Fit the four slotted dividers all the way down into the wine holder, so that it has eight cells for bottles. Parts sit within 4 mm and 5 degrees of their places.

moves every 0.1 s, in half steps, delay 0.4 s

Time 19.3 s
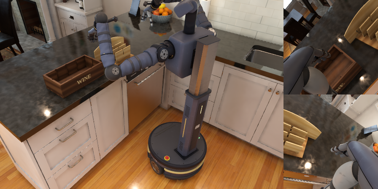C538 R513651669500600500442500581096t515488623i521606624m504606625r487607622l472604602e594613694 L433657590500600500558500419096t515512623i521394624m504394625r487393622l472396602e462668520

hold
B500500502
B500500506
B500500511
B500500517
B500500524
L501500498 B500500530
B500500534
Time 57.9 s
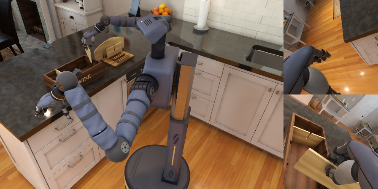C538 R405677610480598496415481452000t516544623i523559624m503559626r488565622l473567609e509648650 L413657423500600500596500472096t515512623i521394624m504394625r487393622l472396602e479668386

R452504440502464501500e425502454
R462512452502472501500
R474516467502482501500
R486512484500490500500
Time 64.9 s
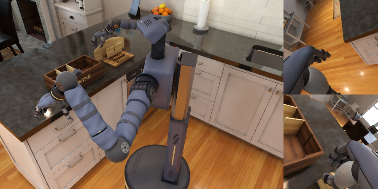C538 R422687645479598502403479508021t515529624i521565625m504565625r488565622l472567609e535655655 L413657423500600500596500472096t515512623i521394624m504394625r487393622l472396602e479668386

R542502566500536500500
R541500568501534498500
R540500566501534498500
R534502553500530500500
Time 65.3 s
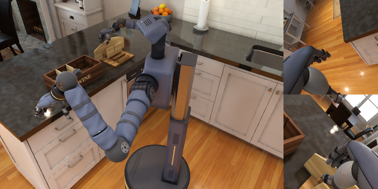C538 R432687660480598507408479534021t515529624i521565625m504565625r488565622l472567609e543658655 L413657423500600500596500472096t515512623i521394624m504394625r487393622l472396602e479668386

R526502539500522500500
R513500522
R504500508
hold
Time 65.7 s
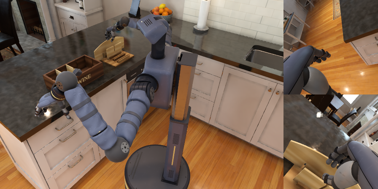C538 R440687674483598511420479556021t515529624i521565625m504565625r488565622l472567609e548660654 L413657423500600500596500472096t515512623i521394624m504394625r487393622l472396602e479668386

R500500500500502500500
hold
hold
R498518499
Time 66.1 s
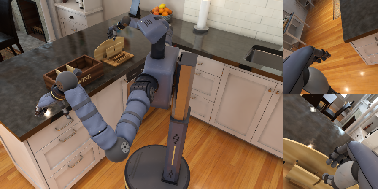C538 R442687677483598512422479559021t515529624i521565625m504565625r488565622l472567609e549660654 L413657423500600500596500472096t515512623i521394624m504394625r487393622l472396602e479668386

R496540499
R497556501
R500564500
R500558500
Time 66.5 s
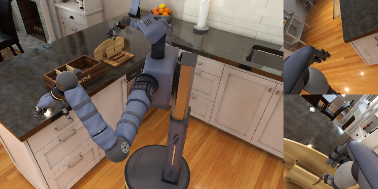C538 R442689677483598512423479560021t515529624i521565625m504565625r488565622l472567609e549660654 L413657422500600500596500472096t515512623i521394624m504394625r487393622l472396602e479668386

R500548500
R500540500
R501530498
R501516498
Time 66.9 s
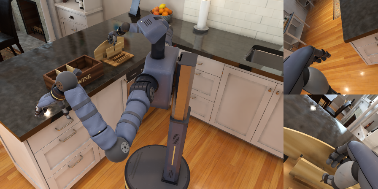C538 R442702677483598512423479560021t515529624i521565625m504565625r488565622l472567609e550662654 L413657423500600500596500472096t515512623i521394624m504394625r487393622l472396602e479668386

hold
hold
hold
Rt501512499i501493499m500495501
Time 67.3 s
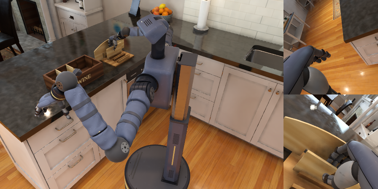C538 R442708677483598512423479560021t515529624i521565625m504565625r488565622l472567609e550662654 L413657423500600500596500472096t515512623i521394624m504394625r487393622l472396602e479668386

Rt501513498i500491497
Rt502514498i500491497m500494500
Rt502512497i499491496
Rt502515495i500491496
R500500500t502518493
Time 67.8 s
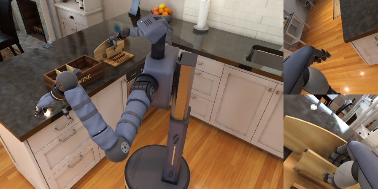C538 R442708677483598512423479560008t516537624i522559624m504562626r488565622l472567609e550662654 L413657423500600500596500472096t515512623i521394624m504394625r487393622l472396602e479668386

Rt502519492m499499499
Rt501519491m499498498
Rt501520491m499496497
Rm500494497
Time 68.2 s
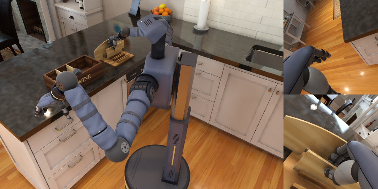C538 R442708677483598512423479560002t517542623i522558623m504559626r488565622l472567609e550662654 L413657423500600500596500472096t515512623i521394624m504394625r487393622l472396602e479668386

hold
hold
R500472500
R502440501
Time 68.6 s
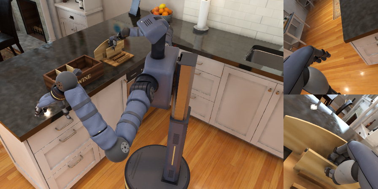C538 R442708677483598512423479560001t516544623i523560623m503560625r488565622l472567609e550662654 L413657423500600500596500472096t515512623i521394624m504394625r487393622l472396602e479668386

R501414498
R499400496t499507497m502498500
R496394492501494498500t500512495m502496500
R491396484501488498500t500517492m502495500e480478501
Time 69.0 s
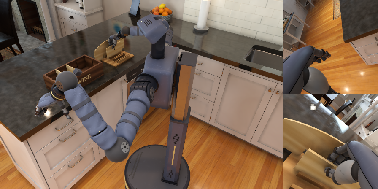C538 R442702677483598512423479560001t516544623i523560623m503560625r488565622l472567609e550662654 L413657423500600500596500472096t515512623i521394624m504394625r487393622l472396602e479668386

R482410468502480501500t502522489m501494499e474476501
R473426452502470501500m500492497e474476501
R469452446503464499500m499491496
R467472445502464501500
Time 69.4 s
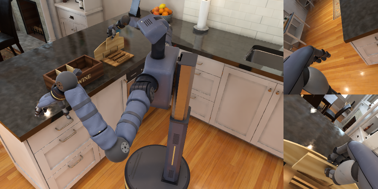C538 R441680675483598512420480557001t515542623i523558623m505561627r488565622l472567609e547659654 L413657423500600500596500472096t515512623i521394624m504394625r487393622l472396602e479668386

R467490443502464501500
R469496444502462501500
R469498444500462500500
R467498443500464500500
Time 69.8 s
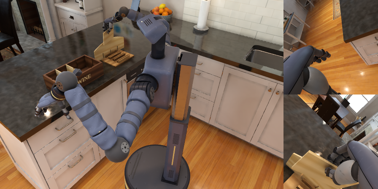C538 R434668663481598509409479535001t516544623i523559623m504560627r488565622l472567609e541654655 L413657422500600500596500472096t515512623i521394624m504394625r487393622l472396602e479668386

R467498443502464501500
R467498443503462499500
R467498445502462501500e463486497
R467500443502464501500e463482495
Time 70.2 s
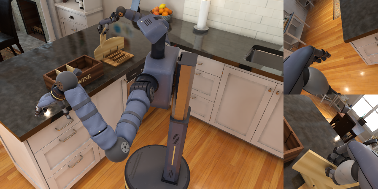C538 R427668651479598504403479507001t516544623i523559623m504560627r488565622l472567609e536653655 L413657423500600500596500472096t515512623i521394624m504394625r487393622l472396602e479668386

R469498444502464501500
R469498444500462500500
R467498443500464500500
R467498445503464499500
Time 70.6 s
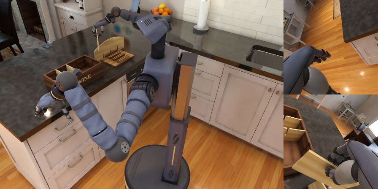C538 R420668638478598500404479479001t516544623i523559623m504560627r488565622l472567609e528650654 L413657423500600500596500472096t515512623i521394624m504394625r487393622l472396602e479668386

R467498445503462499500
R467498443502462501500
R467500443502464501500
R467502443502464501500e438496477
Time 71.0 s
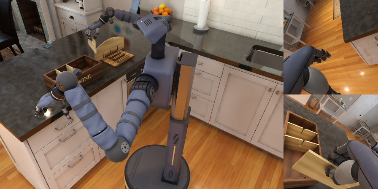C538 R413667626480598495414480453001t516544623i523559623m504560627r488565622l472567609e517648652 L413657423500600500596500472096t515512623i521394624m504394625r487393622l472396602e479668386

R470522447500466500500e446502478
R474544454500470500500
R482554472502482501500
R491552488500492500500
